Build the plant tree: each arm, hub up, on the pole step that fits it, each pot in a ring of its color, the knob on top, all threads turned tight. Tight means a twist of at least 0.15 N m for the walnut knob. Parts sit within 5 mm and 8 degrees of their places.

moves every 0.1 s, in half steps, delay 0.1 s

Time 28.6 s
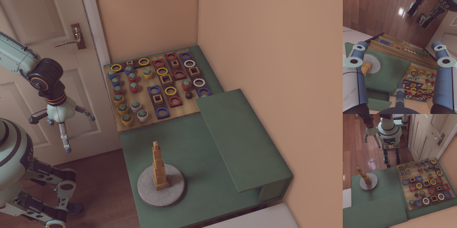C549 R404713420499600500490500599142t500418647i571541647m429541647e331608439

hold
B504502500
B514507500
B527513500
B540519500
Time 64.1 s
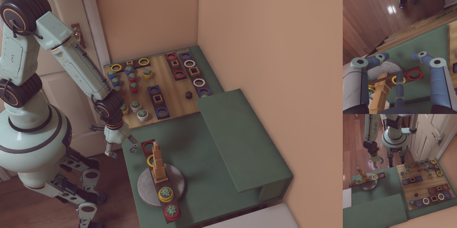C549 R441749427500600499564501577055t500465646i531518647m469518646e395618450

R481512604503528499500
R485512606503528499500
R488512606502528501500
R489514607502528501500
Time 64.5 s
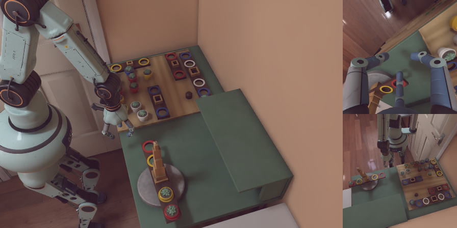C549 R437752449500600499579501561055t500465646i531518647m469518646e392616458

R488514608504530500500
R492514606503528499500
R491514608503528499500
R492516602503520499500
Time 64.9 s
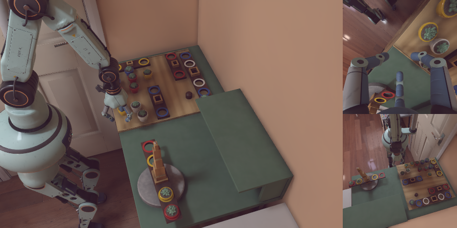C549 R435755473500600498590500543055t500465646i531518647m469518646e393616467

R495516594504514500500
R499512573
R500510549502502501500
R501506524
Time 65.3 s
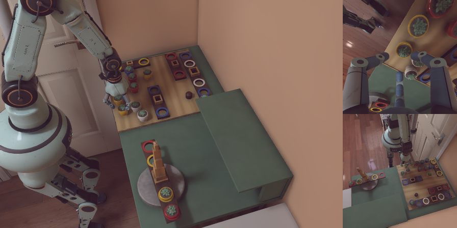C549 R433758491500600499594500535055t500465646i531518647m469518646e395618475

R500502507
hold
hold
hold
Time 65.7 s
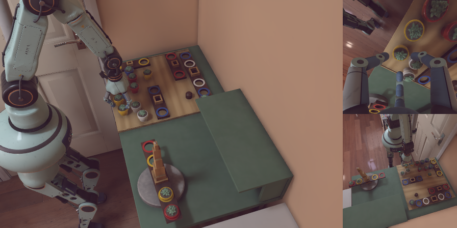C549 R433758492500600500594500535055t500465646i531518647m469518646e396619477

R500510504
R498522506
R500534507
R500540504t500505500i496497500m505497500
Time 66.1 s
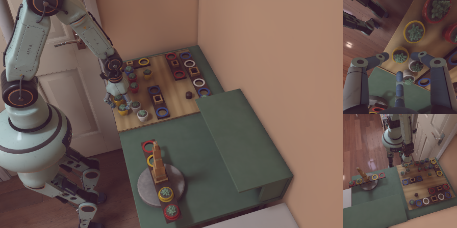C549 R433762493500600500594500535055t500465646i531518647m469518646e398620478

R501536503t500509500m508495500
R499526502t500504500i496497500m504498500
R500514500t500504500i496498500m504498500
Rt500499500i496498500m501500500
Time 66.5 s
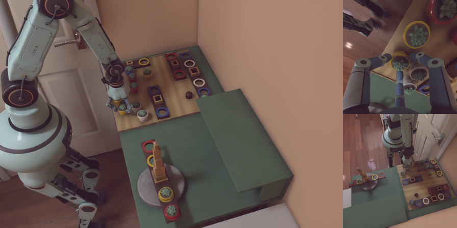C549 R433769494500600500594500535045t500470646i527515647m474515647e404625481

R500502500t500506498i493496497m508495497
Rt500518493i478488489m522487489
R500500500t500528487i467481480m534481479
R500488500t500529486i466480479m535480478
R502474497i467480479m534481478
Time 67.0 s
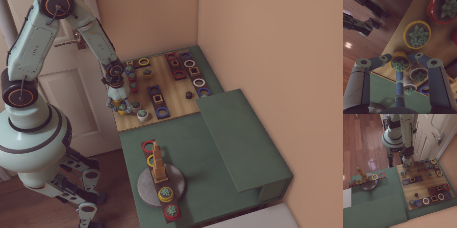C549 R433769494500600500594500535041t500472646i525514646m476514646e405625481

R509468482t500527487i468481480m532481480
R519468462500498500500t500526487
R531468439500496500500t500526488i468481481m531481481
R540468421500494500500
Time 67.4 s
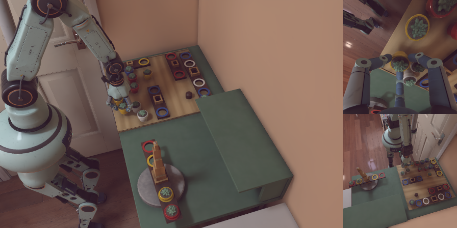C549 R435763490500600500594500535040t500472646i525514646m476514646e400621477

R546470413500492500500
R545474410498492499500
R545476410497492501500
R547478411497492501500
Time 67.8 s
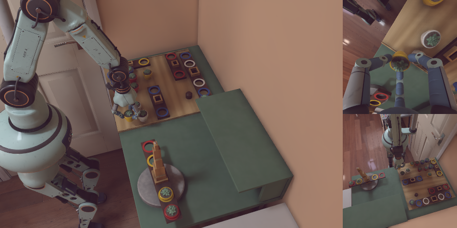C549 R446756470500600501591500541040t500472646i525514646m476514646e399620465

R548480410498492499500
R545482410498492499500t500525488i469481481
R546482408498492499500
R545484410498494499500
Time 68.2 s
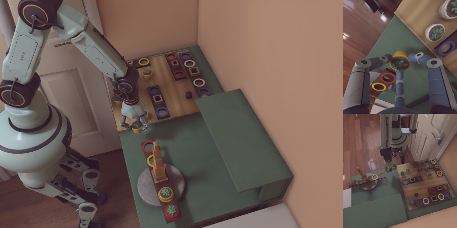C549 R455752452500600501589500546040t500472646i525514646m476514646e401621459

R544486407497494501500
R543488409497492501500
R543492414498492499500
R537494419498494499500
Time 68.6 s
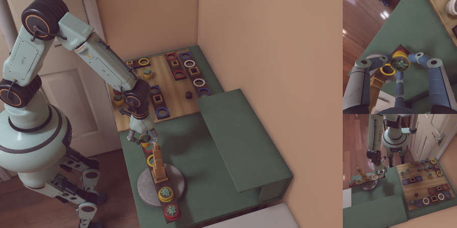C549 R464748432499600500586500551040t500472646i525514646m476514646e406625451

R529498436
R518502460
R509502482
R502500494
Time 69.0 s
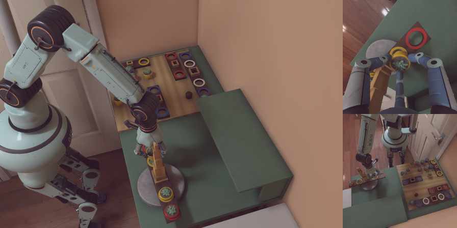C549 R471748418500600500585500553040t500472646i525514646m476514646e411629445

hold
hold
hold
R503512499
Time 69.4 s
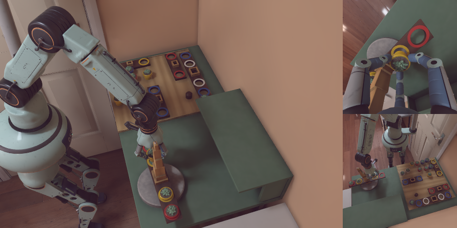C549 R471748418500600500585500553040t500472646i525514646m476514646e410629445

R503524499
R501536498
R501540498t500520491i476484487m524485487
R500534500t500507498i491494497m509494497
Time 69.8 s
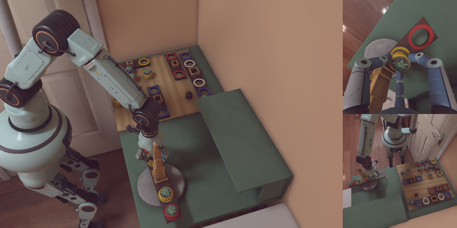C549 R472754418500600500585500553040t500472646i525514646m476514646e413631444

R500524500t500499500i501501500m499500500
R500512500t500497500i502502500m497502500
R500504500t500496500i503502500m496502500
hold
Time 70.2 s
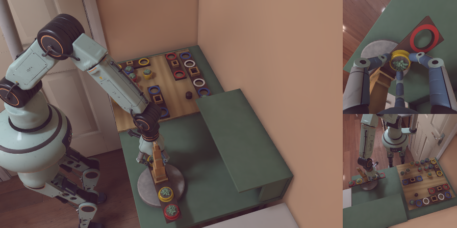C549 R472758418500600500585500553046t500469646i527516646m474515646e416634443

Ri502501500m498501500
R500496500t500498500i502501500m498501500
R500482500i502501500m498501500
R499464502t500498500m498501500
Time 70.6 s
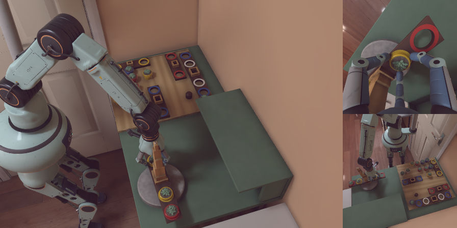C549 R472757418500600500585500553052t500466646i530517646m471517646e415634443

R497454517
R493456538
R486472567500498500500
R482486593500496500500
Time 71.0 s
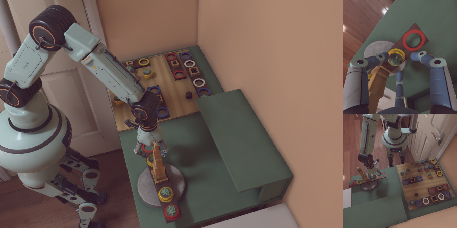C549 R470749423500600500585500553055t500464646i531518646m469518646e411629446

R479498605502488501500
R478506607502480501500
R476510605502476501500
R476512608500476500500
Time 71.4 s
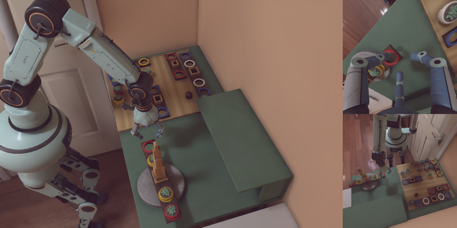C549 R466749446500600499579500562055t500464646i531518646m469518646e406624456

R475516607502476501500
R476516605502476501500
R476514605503474499500
R474514604503476499500
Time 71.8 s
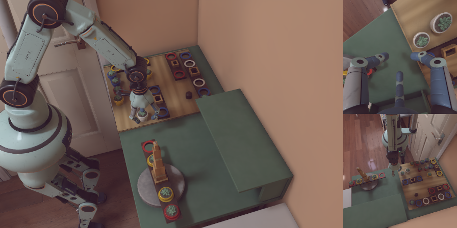C549 R460752469500600499566501575055t500464646i531518646m469518646e404623465

R473514606502476501500
R471514605502476501500
R471512605502476501500
R472512603502476501500
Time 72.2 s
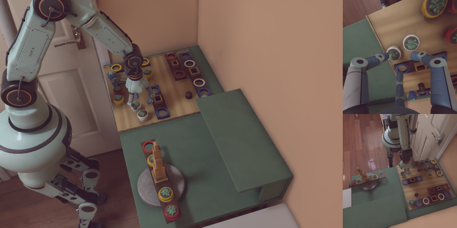C549 R453755495500600499549501587055t500464646i531518646m469518646e403623478

R471512605502476501500
R471510605503476499500
R471508598503484499500
R472508593502490501500
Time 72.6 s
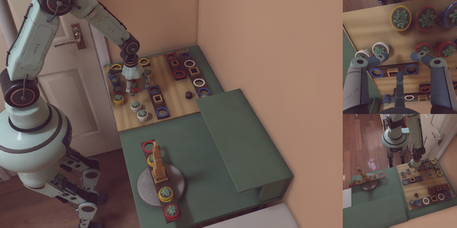C549 R448757515500600500535500594055t500464646i531518646m469518646e403625486

R478506572
R486504548
R494502525
hold
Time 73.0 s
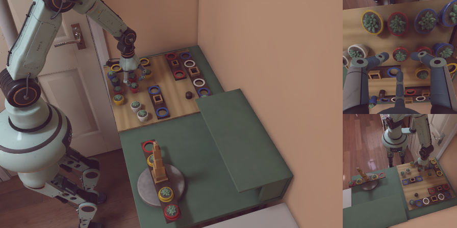C549 R443758529500600500532501595055t500464646i531518646m469518646e402627494

R500500500
hold
hold
R500508500500484500500
R501518498500470500500
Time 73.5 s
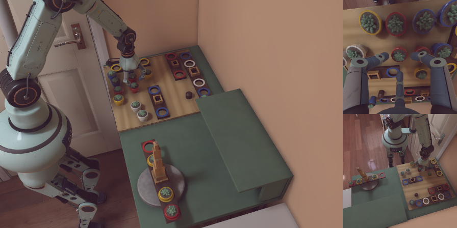C549 R443758529500600500532500595055t500464646i531518646m469518646e402628494

R501528498500466500500
R501534498500470500500t500505500i495497500m505497500
R500538500500482500500t500502500i496498499m504498499
R500536500t500512497i484491495m516491495
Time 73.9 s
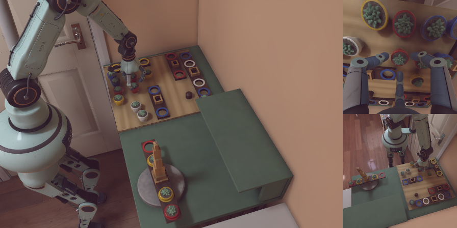C549 R443764529499600500510500599053t500465646i530517646m470517646e405631496

R500520500t500504501i497498501m503498501
R500508500501500498500t500499501i501501501m499501501
Rt500511497i486492495m514492495
Rt500523489i471483483m529483483
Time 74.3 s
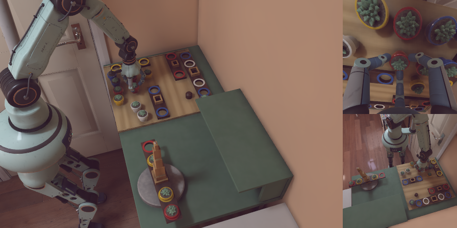C549 R443768529500600500507500600045t500469647i526515646m474515646e407633498

R500498500t500530484i464479475m536479475
R498484499t500529485i465480476m535480476
R502468494t500528486
R506456475500502500500i465479476
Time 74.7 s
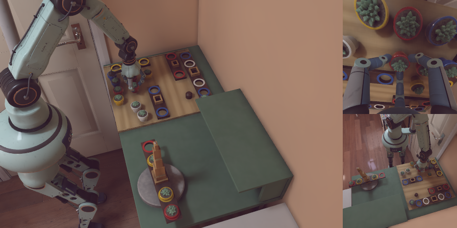C549 R443768529500600500507500600040t500472645i524515645m476514645e407633497

R509450452500504500500
R515454427499508502500
R520462413499508502500
R522466405498508499500
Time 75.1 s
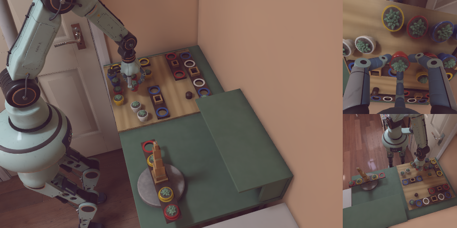C549 R445758519500600501510499599040t500472645i524515645m476514645e402626489

R522472402498510499500
R520478404498510499500
R523480401497510501500
R524484402499510502500
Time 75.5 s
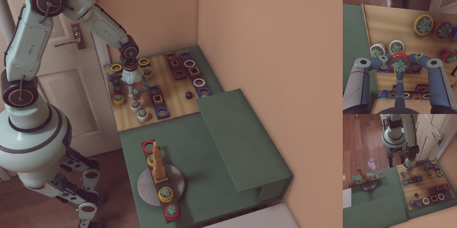C549 R450752498500600501517499599040t500472645i524515645m476514645e400621478

R523488403500508500500
R524490402498508499500i466477475m533482478
R524490399498510499500
R524492402497510501500
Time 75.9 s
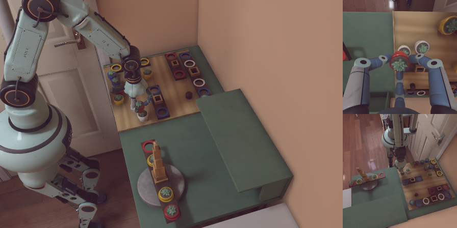C549 R455749477500600501524499597040t500471645i523516645m477513645e400620469

R524496402497508501500i466476475m534483478
R525498400498508499500
R525500400498510499500
R524500406498510499500i467475475
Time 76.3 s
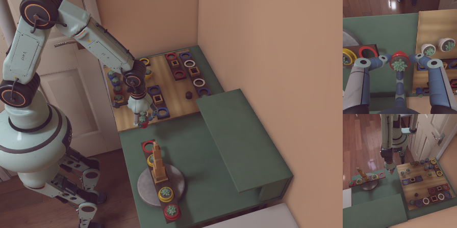C549 R461747455500600501530499595040t500472645i523516645m477513645e402621460

R522502417497508501500
R518504434497506501500
R511504457
R504500479
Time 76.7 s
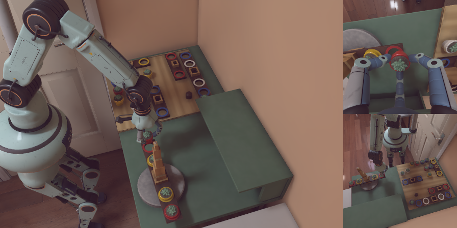C549 R466748437500600501536500593040t500471645i524515645m477513645e406624453

hold
R500500500
hold
hold
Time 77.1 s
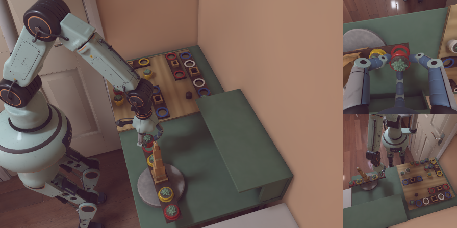C549 R466748434500600500536500593040t500471645i524515645m478513645e407625452

R502512501i467475476m534483479
R503524502
R503536502
R503540499t500522491i473481484m526487486
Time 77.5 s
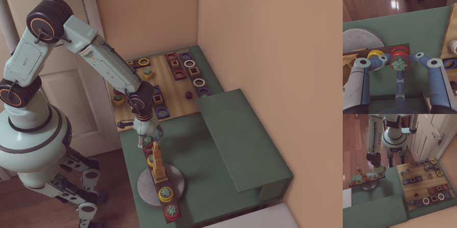C549 R467751434500600500536500593040t500471645i525515645m479514645e408626452

R500534500t500508497i489493496m509495496
R500524500t500499500i500501500m498500500
R500512500t500497500i501502500m497501500
Rt500496500i502502500m496501500
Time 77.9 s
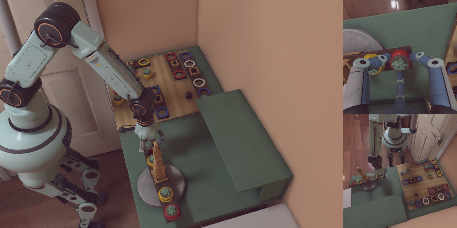C549 R467758434500600500536500593044t500469646i527516646m477515645e412630451

Rm498501500
Rt500499500
R500498500i502501500m497502501
R500482500t500499501m496502501
R501464503t500503501i497497500m500499501
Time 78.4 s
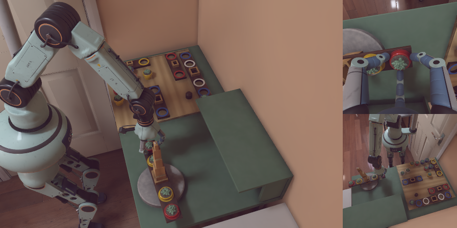C549 R467758434500600500536500593050t500466646i529518646m473516645e412629451

R508452514i497497501m502498501
R517450530500496500500t500504500i497498500
R530462554500484500500t500503499i496498499m504498499
R543480577501472498500t500509497i489494496m510494496
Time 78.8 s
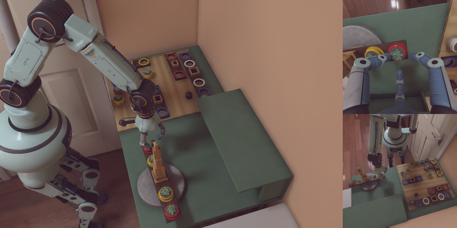C549 R468749437500600500535500594045t500469646i527515647m474515647e408626453

R550498589501468498500t500502499i497498499m503498499
R551508591501466498500t500498501i502501501m497501501
R553516593501464498500
R552520590501466498500
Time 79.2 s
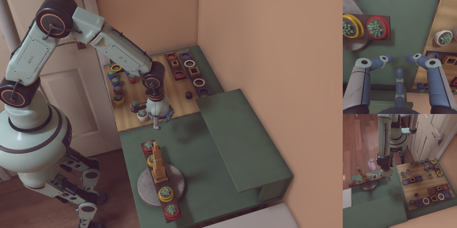C549 R480747458501600500510500600038t500472646i523513646m477513645e414630463

R553522593501466498500
R552522590501466498500
R551524591501466498500
R550524589502468497500
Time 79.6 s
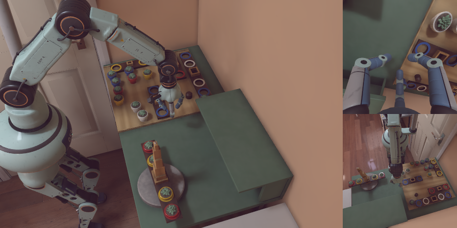C549 R490751476501600500487500599042t500471646i525514646m475514646e420636469

R551524587502466497500
R553522588499466497500
R555522592499466497500
R555520589502466497500
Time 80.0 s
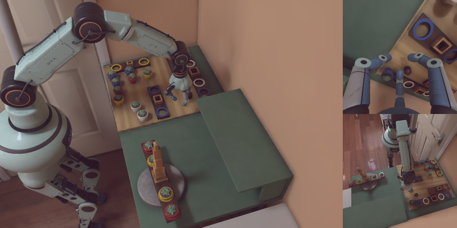C549 R501756495502600500462500592042t500470646i525514646m475514646e428648479

R555518589502466497500
R555518589499466497500
R554516584499468497500
R550516579500470496500
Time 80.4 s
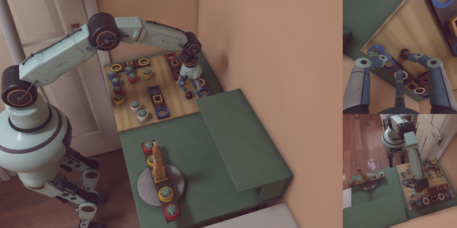C549 R513760515503600501440501580042t500470646i525514646m475514646e435665489

R538512560502480497500
R525508539501490498500
R514504519
hold
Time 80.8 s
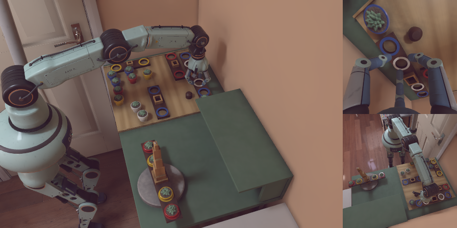C549 R521763528504600501428502569042t500470646i525514646m475514646e439687496

hold
hold
hold
R499518497
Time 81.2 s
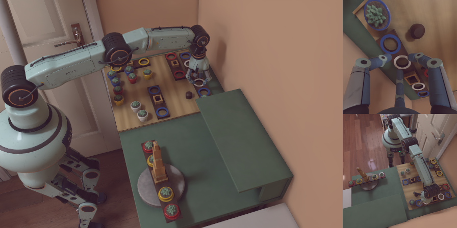C549 R522763529504600501428502569042t500470646i525514646m475514646e439689497

R500536496500502500500
R500544496
R500542496t500504500i496498500m504498500
R501536498
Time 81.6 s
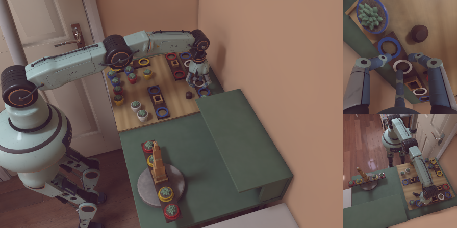C549 R522769528504600501428502570042t500470646i525514646m475514646e439692497

R500526500t500504500
R500512500t500504500i496498500m504498500
Rt500504500i501500500
Rt500504500m503498500
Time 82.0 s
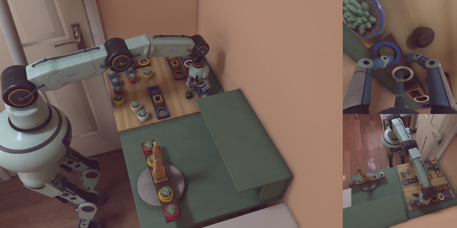C549 R522775528504600501428502570034t500475646i522513646m479512646e440695497

Rt500505498i493496497m507496497
Rt500516492i478487489m521488488
Rt500527485i466480477m532481476
Rt500526485i470483479m531480476
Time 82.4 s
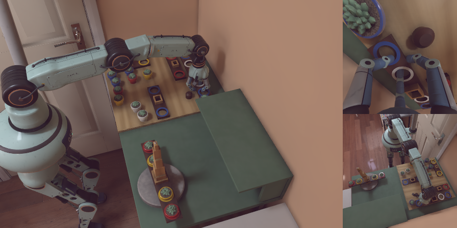C549 R522775528504600501428502570025t500479645i516509644m482512645e440695497

Rt500521489i479488487m525483483
R500498500t500519490i481490489m523483485
R500482500
R497460501
R484436495m523482484
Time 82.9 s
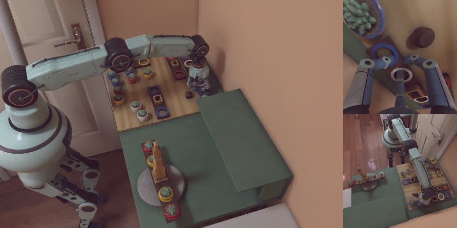C549 R522773528504600501428502570024t500479645i516509644m482512645e439692496

R467424484t500520490i479488487m525481482
R447424464t500523488i476486484m529478477
R432438443501502503500t500525486i473484481m532477474
R427448428501516503500t500526484i472483479m533476471
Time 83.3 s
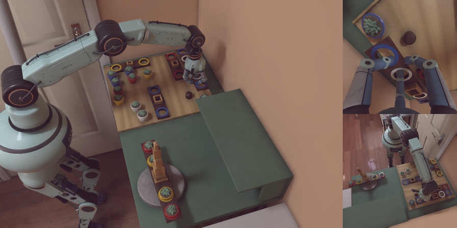C549 R515759524505600501428503570024t500480645i515510644m482512646e435670494

R432454421502528501500
R438454418502534501500
R443454414501536503500
R447454412501536503500
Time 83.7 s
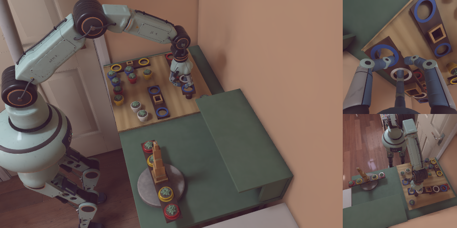C549 R501749507505600501441502581024t500480644i515510644m482512646e425645484

R450456411501536503500
R452454411499536502500
R455452407500538500500t500526485i473483480m533475471
R456454408502536501500
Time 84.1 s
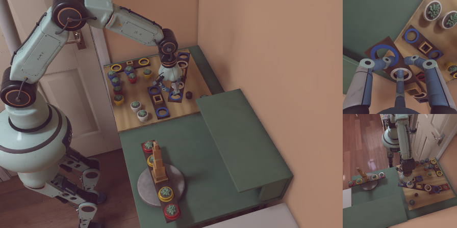C549 R489739488505600500465502594024t500480644i515510644m482512646e414631474

R456452406502536501500
R457452407502536501500
R459454408500536500500
R460454406500536500500
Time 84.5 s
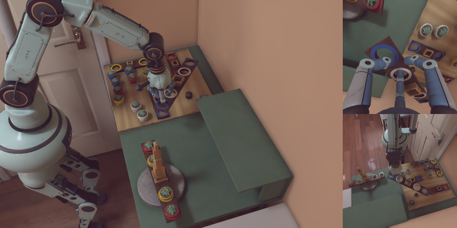C549 R480729468506600500492500600024t500480644i515510644m481512646e402621465

R462452407502536501500t499526485i474484481m533474470
R463452405502536501500
R461452404500536500500
R462452407500536500500
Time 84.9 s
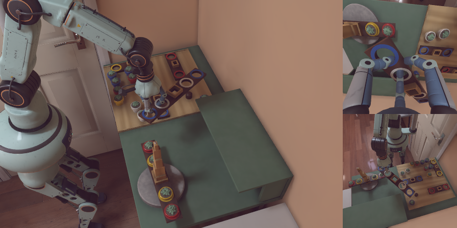C549 R470717445506600500522499597024t500480644i514510644m481511646e389614459

R461452404501536498500
R462454403501536498500
R462454403500536500500t499526485i475484482
R464456404500536500500
